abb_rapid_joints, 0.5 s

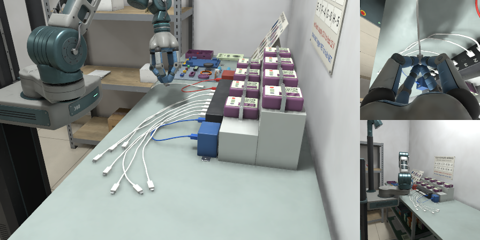R joints 33 -109 34 89 38 67 50, 391 232 920, 18 -30 -94, 97 -10 21, 8, tips 0 -17 158, 16 0 158, 0 11 157, -9 0 158. Torso joints 576. Base. Camera 743 -795 1276, -26 86 -44, 96 28 -1
MoveAbsJ [32.9,-109.2,34.2,89.1,38.3,67.1,49.6], vmax, fine, tool0;
g_MoveTo 8.1;
Set_thumb [0.0,-16.6,157.7];
Set_index [16.3,0.0,157.6];
Set_middle [0.0,10.5,157.4];
Set_ring [-8.7,0.0,157.5];
Set_torso [575.6];
Set_base [0.0,0.0,0.0];

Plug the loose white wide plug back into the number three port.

MoveAbsJ [33.1,-102.5,31.8,89.6,31.1,59.3,29.4], vmax, fine, tool0;
g_MoveTo 0.0;
Set_thumb [0.0,-7.6,153.7];
Set_index [3.3,0.0,151.6];
Set_middle [0.0,-2.2,150.6];
Set_ring [4.1,0.0,150.7];
